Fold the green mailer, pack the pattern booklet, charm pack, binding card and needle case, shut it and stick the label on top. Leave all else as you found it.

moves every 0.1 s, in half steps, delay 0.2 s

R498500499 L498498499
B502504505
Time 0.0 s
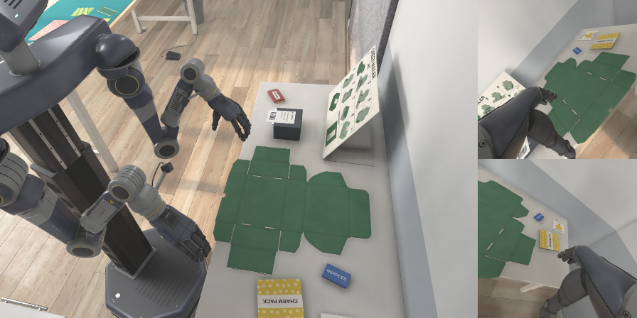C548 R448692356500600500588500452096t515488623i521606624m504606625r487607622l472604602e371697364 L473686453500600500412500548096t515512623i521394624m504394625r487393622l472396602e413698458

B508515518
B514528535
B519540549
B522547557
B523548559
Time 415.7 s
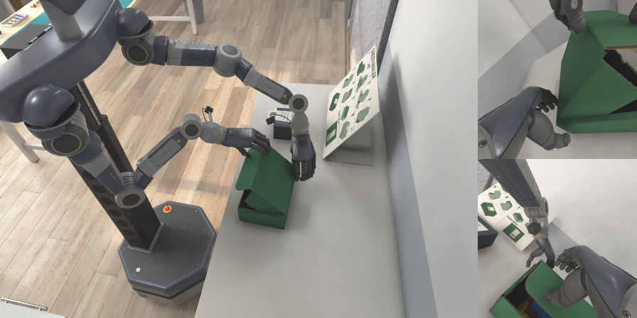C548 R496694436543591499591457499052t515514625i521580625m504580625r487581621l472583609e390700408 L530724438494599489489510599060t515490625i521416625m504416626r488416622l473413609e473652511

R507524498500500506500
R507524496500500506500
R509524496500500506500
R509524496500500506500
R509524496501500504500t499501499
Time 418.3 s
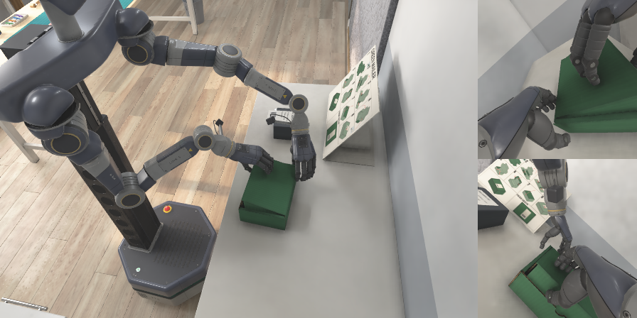C548 R496714436521598500598479497050t514516624i521580625m504581625r487581621l472583609e393700408 L530724438494599489489510599059t515490625i521416625m504416626r488416622l473413609e473652511

R498514501501500527500t500499500
R496514501501500519500t501497500
R496512499m500499501
R496510499i500500501 Li500500501
R496510499
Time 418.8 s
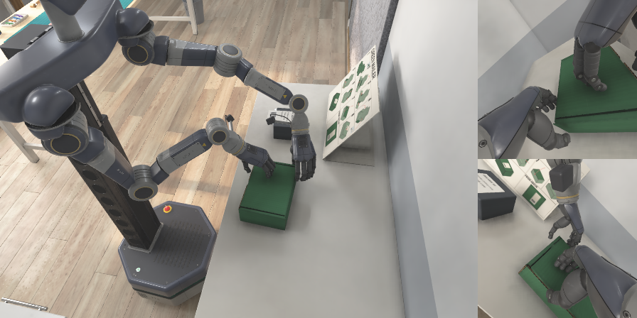C548 R495718436500600500600500497050t515515624i521578625m504581625r487581621l472583609e401697411 L530724438494599489489510599059t515490625i521417625m504416626r488416622l473413609e473652511

R496510499i500502500m499498500
hold
Li500500499
hold
Ri500502500m500499501
R497498497t500501500i501500500r500495500l500495500 L502490501t500493500i500507500m500509500r500508500l500508500
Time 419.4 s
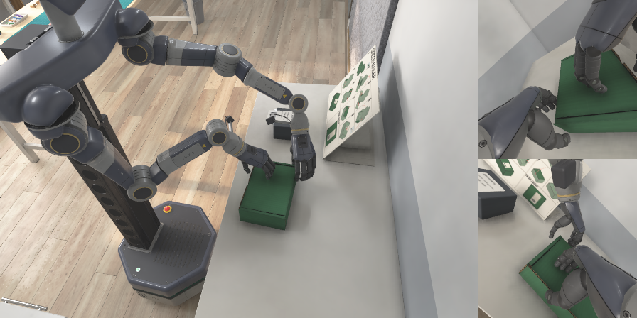C548 R496718436501600500600499497051t515514624i521579625m504580625r487581621l472583609e401697411 L530724438494599489489510599059t515490625i521416625m504416626r488416622l473413609e473652511

R495480495499498502500t501511500i500494500m501497500 L509474505t500489500i500513501m500512500r500512500l500512500
R496462476499492502500t502526495i500486498m501493498 L509452513t500489499i500512500m500513499r500512500l500511500
R498452446500482500500t503539488i499478496m500489497 L503428526t500491500i500505500m500506500r500505500l500504500
R496454422500472500500t499493501i500502500m500498500 L494422540496498499500t500497500i500504500m500504500r500504500l500504500
R493458409500468500500 L482428553491492495500t500498500
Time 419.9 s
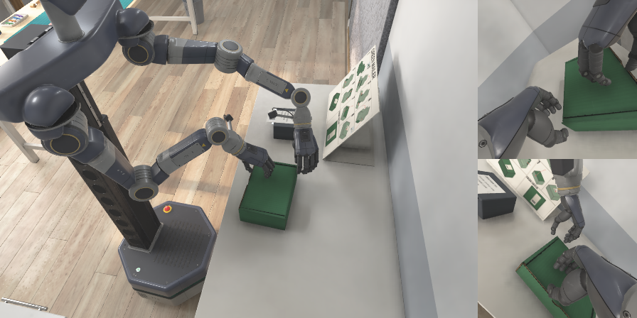C548 R495712430500600500600500504016t517538620i521566623m504573624r488576621l473578609e402697410 L532714442494599489489510599035t515479624i521428625m504429625r488428622l473425609e474646515

R495466410500466500500m500504502 L470444566486484492500t501498499i500503499m500502499
R497476417500464500500i500504501 L460458580478476488500t501491498i500506499m500503499
R500484423500464500500 L453466585473474486500t500499500i500499500m501500500
R501490426500464500500 L448468586473472486500i500498501m500499501
R499494425500462500500e535482476 L449472584473472486500
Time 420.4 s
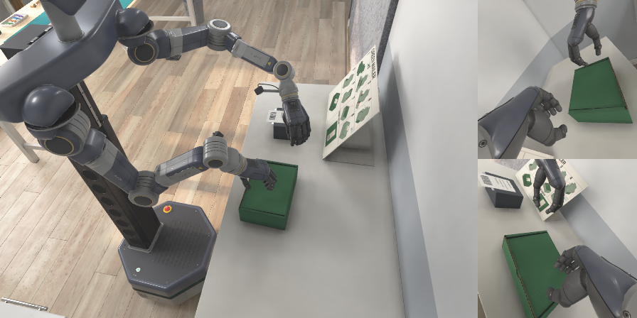C548 R495704407500600500593500536042t515518624i521575625m504575625r488576621l473578609e408695403 L525700461507596473474528592024t515472623i521434625m504432625r488430622l473428609e459644548

R499494425500462500500 L449480582473472486500i500499500m500499500
R501494428500464500500 L451490584473472486500
R499494425500464500500 L452504587473472486500
R499496442500472500500 L452516587473472486500
R499498473 L453524585473474486500
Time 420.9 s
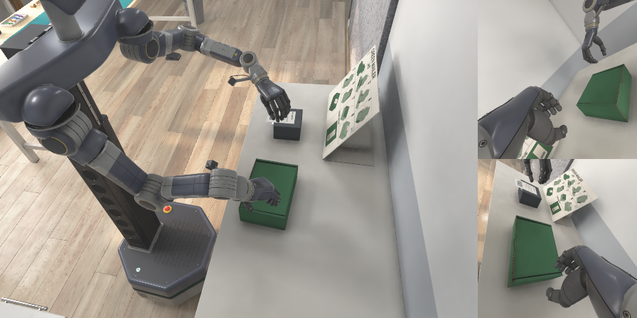C548 R495702387500600500574500567042t515518624i521575625m504575625r488576621l473578609e418689393 L512695484530583454456555571030t515475624i521431625m504431625r488430622l473428609e421661566

R497498495500498500500 L459524570478478488500
L474516545486486492500e437532473
L481508524491494495500e478474519
L486510523493494496500e499432551
L485512527492492498500e506428549
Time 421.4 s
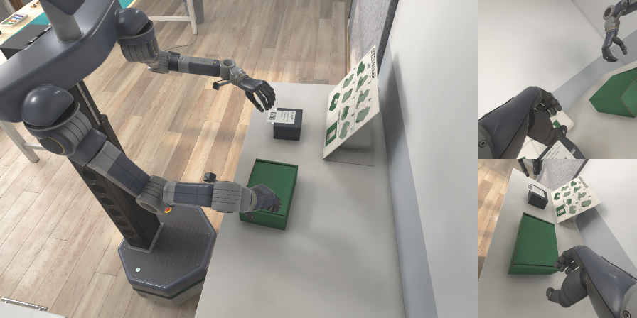C548 R495702383500600501571500571042t515518624i521575625m504575625r488576621l473578609e420687391 L504699500547570446452572551030t515475624i521430625m504430625r488430622l473428609e396674561

L485512527492490498500e505442535
L485510525493490496500e505454526
R497500497 L481512532489488493500e506456522
L476516543484484491500e507456520
L474522551482482491500e507468514
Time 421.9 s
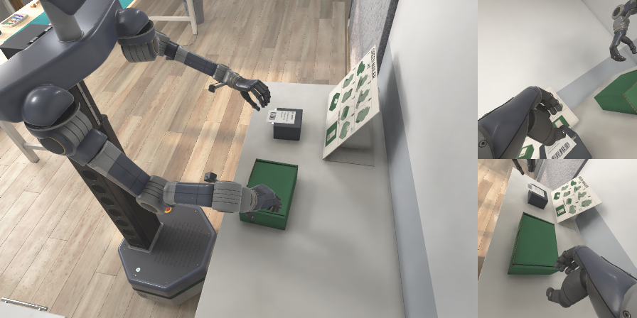C548 R495702383500600500571500571042t515518624i521575625m504575625r488576621l473578609e420687391 L501702507554565446450576542030t515475624i521430625m504430625r488430622l473428609e396660569

L482534543482480489500e505506497
L493548527482480489500e501542482
L503560511482480491500e506568469
L513564499484482491500
L510542494491490494500
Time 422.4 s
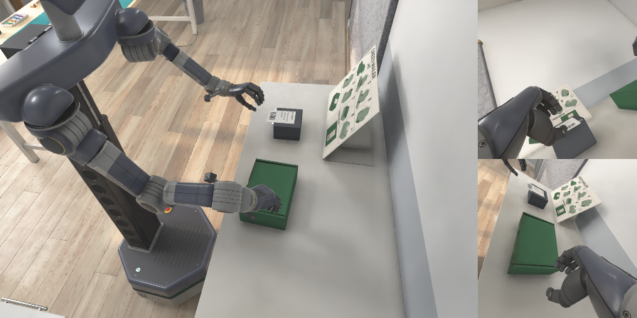C548 R495702383500600500571500571042t515518624i521575625m504575625r488576621l473578609e420687391 L497712518569550447452586519030t515475624i521430625m504430625r488430622l473428609e397658570

L503514497
hold
hold
hold
hold
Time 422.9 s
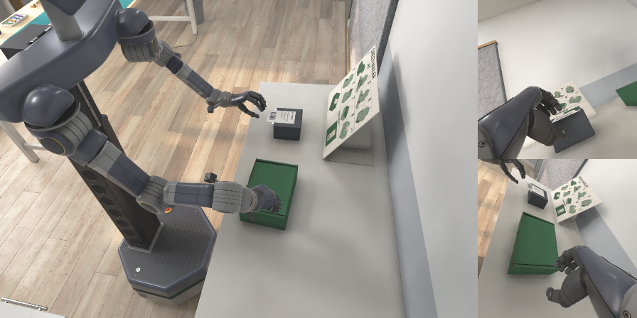C548 R495702383500600500571500571042t515518624i521575625m504575625r488576621l473578609e420687391 L499719517574544449455588511030t515475624i521430625m504430625r488430622l473428609e398669564

L513500491
L526504486
L531504485
L528502487
L524498488498498499500
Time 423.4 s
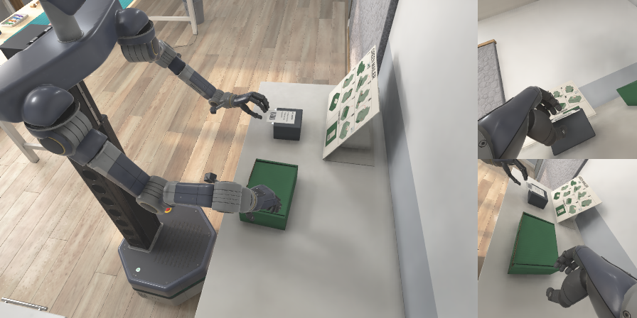C548 R495702383500600500571500571042t515518624i521575625m504575625r488576621l473578609e420687391 L503720516574544449454588511030t515475624i521430625m504430625r488430622l473428609e401670563

L519498491
L519498491500500500500
L517498490
L510498492
hold
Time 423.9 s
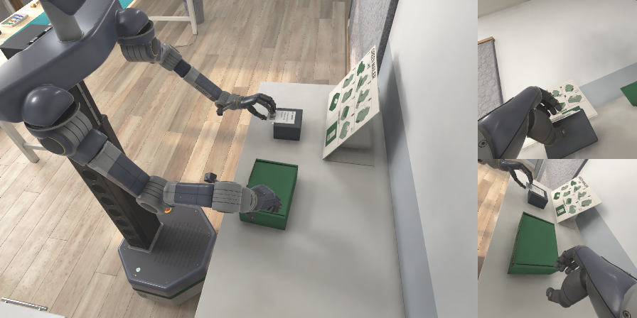C548 R495702383500600500571500571042t515518624i521575625m504575625r488576621l473578609e420687391 L511720512574544449454588510030t515475624i521430625m504430625r488430622l473428609e407673561

hold
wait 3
L498498501
hold
hold
hold
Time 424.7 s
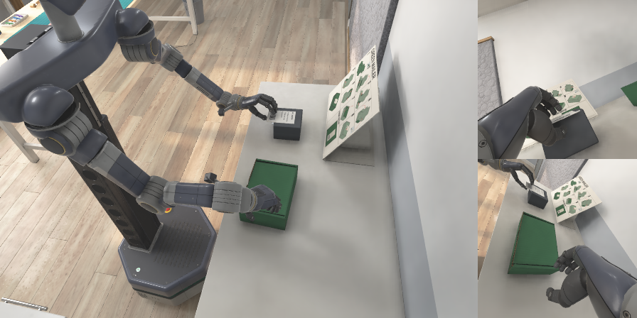C548 R495702383500600500571500571042t515518624i521575625m504575625r488576621l473578609e420687391 L511720513574544449454588510030t515475624i521430625m504430625r488430622l473428609e407673561

Lt500496500i500505500m500505500r500506500l500505500
hold
Lt500496500i500505500m500505500r500506500l500505500
Lt500496500i500505500m500505500r500506500l500505500
Li500505500m500505500r500506500l500505500
Lt500497500i500506500m500505500r500506500l500505500
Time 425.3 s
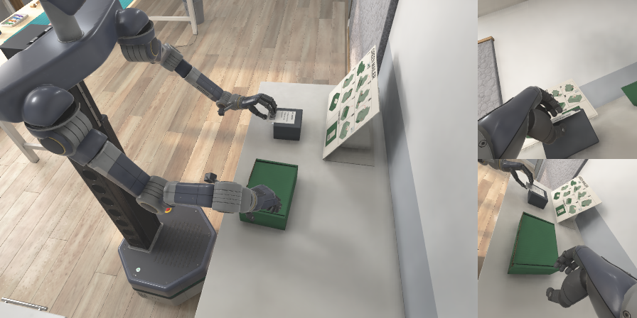C548 R495702383500600500571500571042t515518624i521575625m504575625r488576621l473578609e420687391 L511720513574544449454588510020t515471624i521436626m504436625r488437622l473433609e407673561

Lt500496500i500506500m500505500r500506500l500505500
Lt500496500i500506500m500505500r500506500l500505500
Lt500496500i500506500m500505500r500501499l500505500
Lt500496500i500506500m500505500l500505500
Lt500496500m500505499l500505500
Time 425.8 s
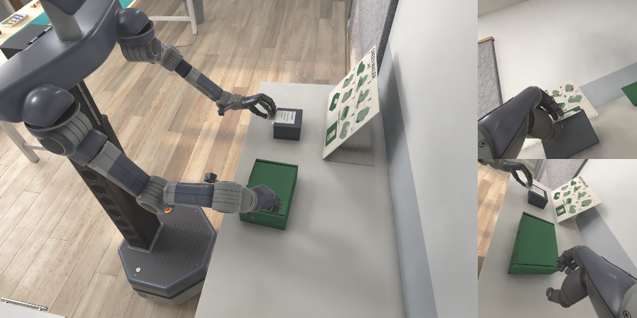C548 R495702383500600500571500571042t515518624i521575625m504575625r488576621l473578609e420687391 L511720513574544449454588510005t515465624i521445626m504444626r487444623l472442609e407673561

Lt500499500m500501499l500504500
Lt501492498i499505498m500503498l500506500
Lt501485494i499509496m500506497r500501500
Lt502479491i499512494m500508496r500502499
Lt502482492l501502499
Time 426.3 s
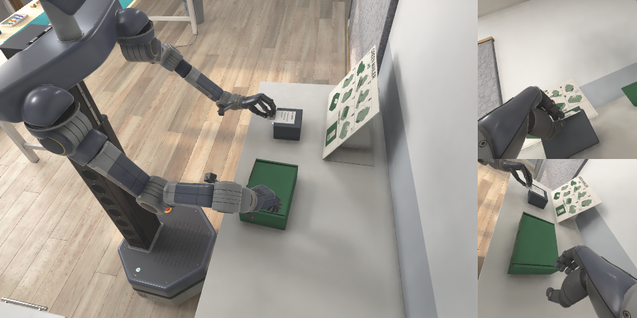C548 R495702383500600500571500571042t515518624i521575625m504575625r488576621l473578609e420687391 L511720512574544449455589510000t515461624i521449626m504445626r488444621l472450610e407673561

Lt502483493i498514494m501509496r500503499
Lt502484494
hold
hold
hold
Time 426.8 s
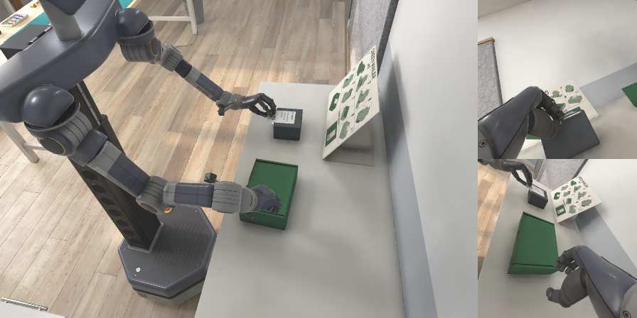C548 R495702383500600500571500571042t515518624i521575625m504575625r488576621l473578609e420687391 L511720512574543449455589510000t515460623i521449626m505446626r487445621l473452609e407673561

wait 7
L498496499
L498484499
L500472500
L500464500m500505497
L498460499t500491496i499510496m500503498
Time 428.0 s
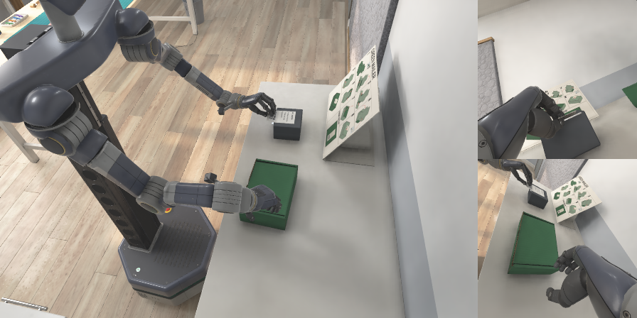C548 R495702383500600500571500571042t515518624i521575625m504575625r488576621l473578609e420687391 L512718512574544449454588510000t515460623i521449625m505448625r487446621l473452609e407673562

L499458498
L501456498t501491497e496478515
L501454498m500503499
L494450498
L485444502
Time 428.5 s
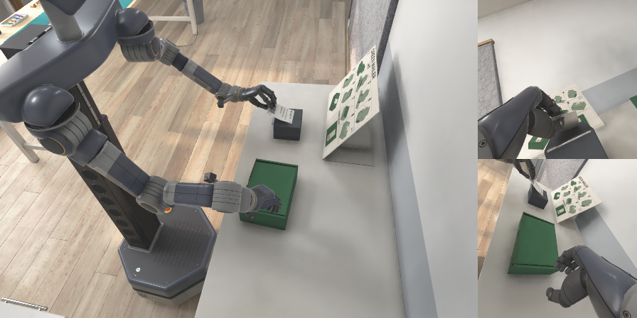C548 R495702383500600500571500571042t515518624i521575625m504575625r488576621l473578609e420687391 L512707512574544449454588510000t515460623i522450625m505448625r488447620l473452609e404666566

L483454502
L490478499
hold
hold
hold
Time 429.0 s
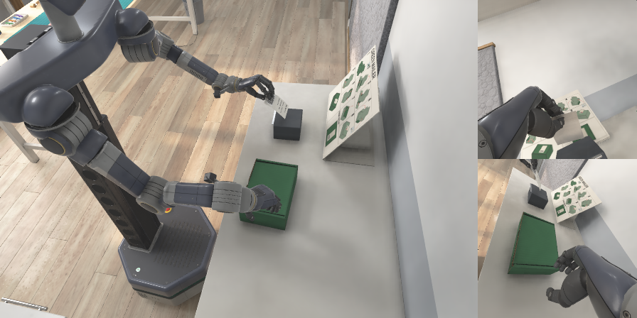C548 R495702383500600500571500571042t515518624i521575625m504575625r488576621l473578609e420687391 L510697513574544449454588510000t515460623i522450625m505447625r488447620l473452609e399662569

hold
L493496463
L489496427498500499500
L488496414498500501500e497544472
L490496414498500501500e510532478
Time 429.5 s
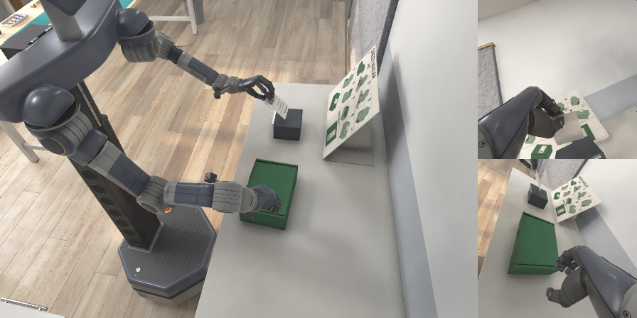C548 R495702383500600500571500571042t515518624i521575625m504575625r488576621l473578609e420687391 L510697507574544449454588510000t515460623i522450625m505447625r488447620l473452609e398667566

L488496414496500501500e523524483
L488498414e527524482
L489496416498500499500e527530476
L487496416498500501500e530532473
L487496416498500501500e525536467
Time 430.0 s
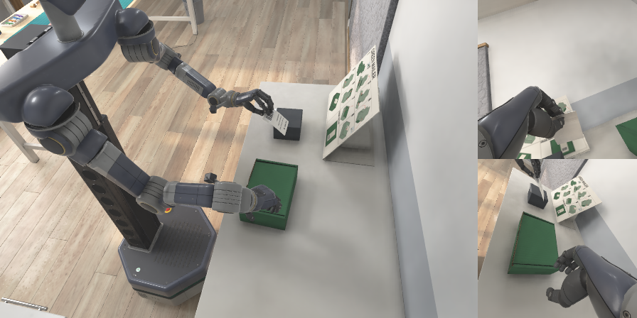C548 R495702383500600500571500571042t515518624i521575625m504575625r488576621l473578609e420687391 L507696483573543447453588507000t515460623i522450625m505447625r488447620l473452609e403675560

L488496414496500499500e523540459
L489496416496500499500e523542452
L489498416498500501500e511546445
L489498418498500501500e501550436
L488498422
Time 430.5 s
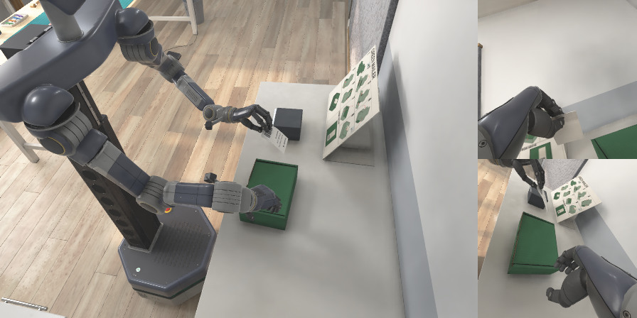C548 R495702383500600500571500571042t515518624i521575625m504575625r488576621l473578609e420687391 L504696460573542446453588504000t515460623i522450625m505447625r488447620l473452609e409686548

L488500428498500499500
L491502433
L491506440498500501500
L490508444
L491508448498500499500
